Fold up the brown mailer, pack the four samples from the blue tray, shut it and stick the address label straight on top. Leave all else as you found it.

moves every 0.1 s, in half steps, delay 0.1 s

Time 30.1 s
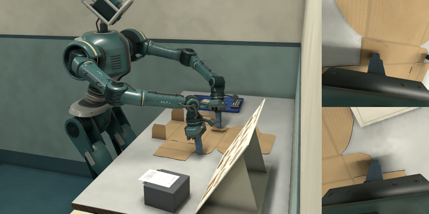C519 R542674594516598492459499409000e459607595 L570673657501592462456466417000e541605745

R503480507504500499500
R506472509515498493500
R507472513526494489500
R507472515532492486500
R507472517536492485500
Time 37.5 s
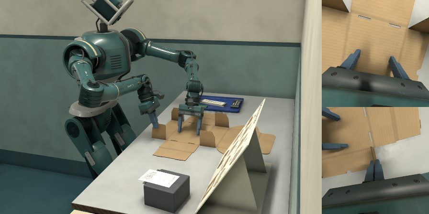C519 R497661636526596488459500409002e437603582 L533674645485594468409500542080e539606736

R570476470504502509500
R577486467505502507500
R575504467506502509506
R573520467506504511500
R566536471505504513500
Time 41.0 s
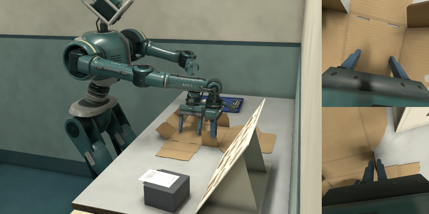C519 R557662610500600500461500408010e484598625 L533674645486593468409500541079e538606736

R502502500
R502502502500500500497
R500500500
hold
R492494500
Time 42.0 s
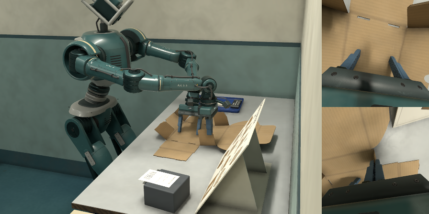C519 R552659612505600497460500408003e474598608 L532674645485593468409500542080e538606736

R435502531499498496500
R435518531499498496500
R436532529499496496500
R444546525500496498500
R455554521500498500500
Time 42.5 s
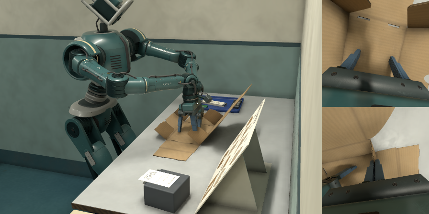C519 R538658618514599494460500408003e460600593 L532674645485593468409500543080e538606736

R476564513
R496572503502498508500e506524511
R508580498504498509500e516526519
R510576498504498509500
R508560498503498507500
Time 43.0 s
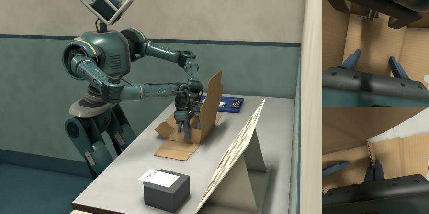C519 R532669621513599495461500408003e457604593 L532674645485593468409500542080e538606736

hold
hold
R506520497500498502490 L500480512507500495516
L501442524512498489500
L500418541515496483500e518430521
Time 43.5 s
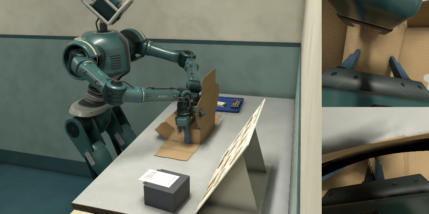C519 R532674621510599496461500408003e458606594 L532673646486594470409500542085e539605736

L494428562522496477500e516420519
L481456579524496475500e512440530
R500518500 L471478589522496477500e508456533
L466492596520496480500
L472496597519498482500
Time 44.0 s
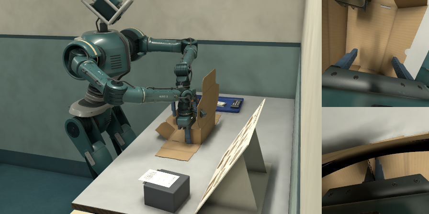C519 R533674621510599496461500408002e458606594 L529658663506599485409512539096e542589743

L496500596512498489500
L522502590
L541496551
L546488507
L548482483
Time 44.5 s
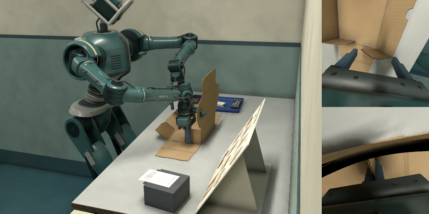C519 R533674621510599496461500408002e458606594 L530657685515599493409516539096e544586758

L545484481502500502494e500486490
L541490482
L541498482501500504490
L541506482501500504500
L542514484501500504495
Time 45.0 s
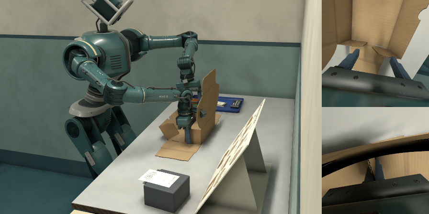C519 R533674621510599496461500408002e458607594 L540654680513599494409514540085e544584756

L539520482503500504500
L538522485503500506500
L526524489504500511500
L513524493507500517476
L504522497507500513500
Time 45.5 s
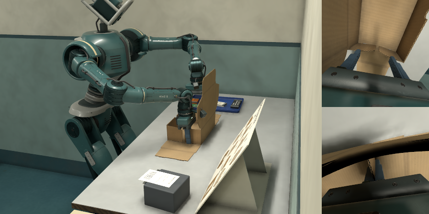C519 R533674621510599496461500408002e458607594 L549657676506600497409507540080e544587752

L506520497
L500520502500500502500
L494520503
hold
hold
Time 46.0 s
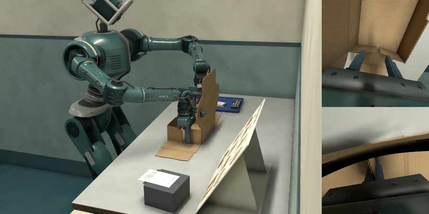C519 R533674621510599496461500408002e458607594 L550658676501600498408502540056e543588750

R500514500500500502522
R500508500
R500500500
R503486504
R502448502
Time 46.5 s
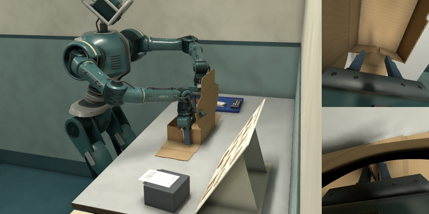C519 R532674620510599496461500408024e458606594 L550658676501600499408501540055e543588750

R497414496
R492398491e488452480
R485410487500500498476e481452477
R467444466497502493500
R447482439496502489500
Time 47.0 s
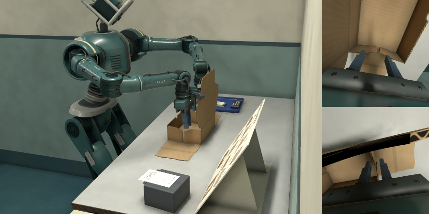C519 R530652618512599495461500408020e456597590 L550658676500600499408501540055e543588750

R444510419497502493500
R452520410
R459524404
R461526404
R465536413
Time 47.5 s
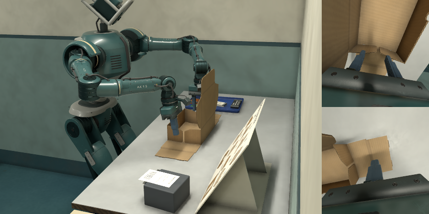C519 R517655596516598493460500408000e437597581 L550658676501600499408501540055e543588750

R472550430e462506491
R480572449
R488584468
R493574485
R499548494
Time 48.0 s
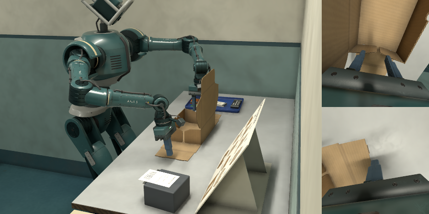C519 R510671582516599493460500408000e428601579 L550658676501600499408501540055e543588750

R502522500
R502508500
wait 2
R509506504
R514504509
R517502513
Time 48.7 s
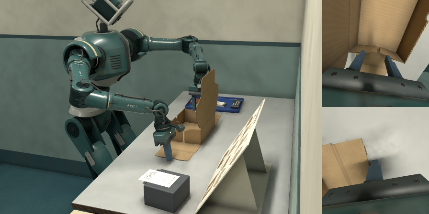C519 R510675582516599493460500408000e429603580 L550658676501600499408501540055e543588750

R513502514
R508492511
R505480507504498497500
R505470507513496493500
R506468511524494489500
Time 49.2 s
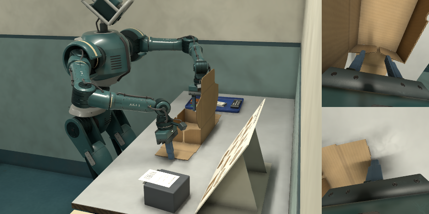C519 R512672584516598494461501408000e429602580 L550658676501600499408501540055e543588750

R507470515532494488500
R509472517536494485500
R510474520538492485500
R511474524538492485500
R514476528534494485500
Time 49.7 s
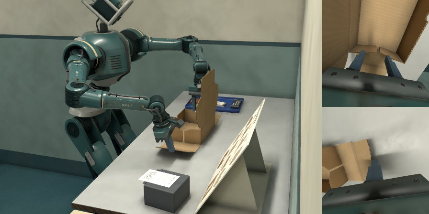C519 R513665586527594520467528410000e424602579 L550658676501600499408501540055e543588750

R514480528528494488500e496504501
R510488520517496493500
hold
hold
R503502504502500500500
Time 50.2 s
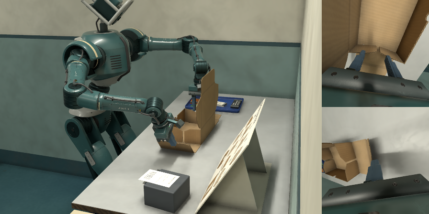C519 R515661590533586538473547416000e423603579 L550658676501600499408501540055e543588750

hold
R502502502
R498500492496500503500
R494504479491502504500
R487522464483502507500
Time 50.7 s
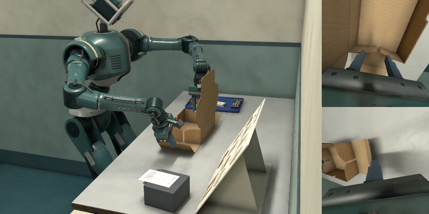C519 R515661589532587536473546415000e423603579 L550658676501600499408501540055e543588750

R485544456479504508500
R489560465478504510500
R495560487481504508500
R504538509498500500500
R509510523515498493500
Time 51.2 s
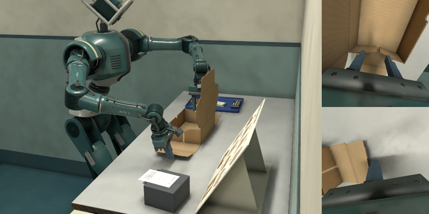C519 R512673582527594521468529410000e424604579 L550658675500600499408501540055e543588750

R513480524526496489500
R511462524530494488500
R514454530528494488500
R517458537527494491500e502496500
R518466541519496492500
